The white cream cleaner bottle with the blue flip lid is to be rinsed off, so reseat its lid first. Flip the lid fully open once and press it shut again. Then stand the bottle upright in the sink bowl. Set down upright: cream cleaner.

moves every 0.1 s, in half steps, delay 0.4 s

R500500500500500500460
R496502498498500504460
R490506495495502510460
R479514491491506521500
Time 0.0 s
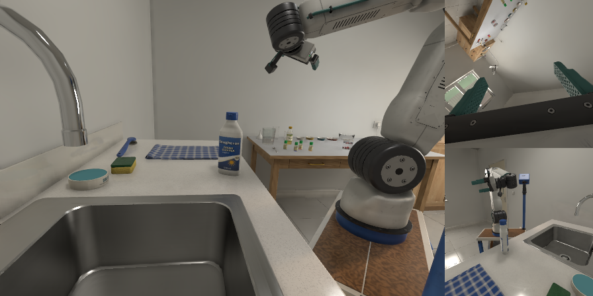C514 R566470445548518586423461551110

R467520488486508533464
R459526484482510541500
R453530480478512545500
R449532479476512547500
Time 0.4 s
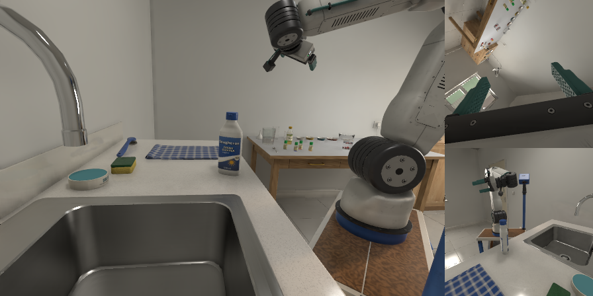C514 R564471444548523585426458553086

R449532479477512551500
R447532481477514551500
R445532481477514549500
R445532481479512549500
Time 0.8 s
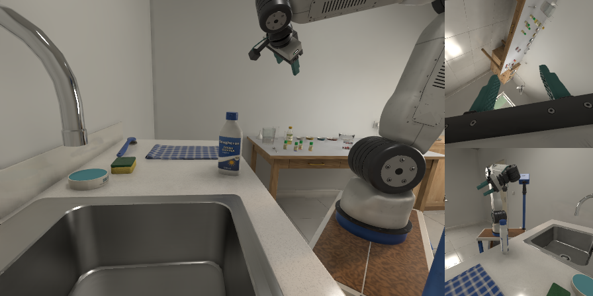C514 R553478440542553574450445567066

R445530481479512549500
R445530481477512551500
R445532483477512551500
R447534485477512551500
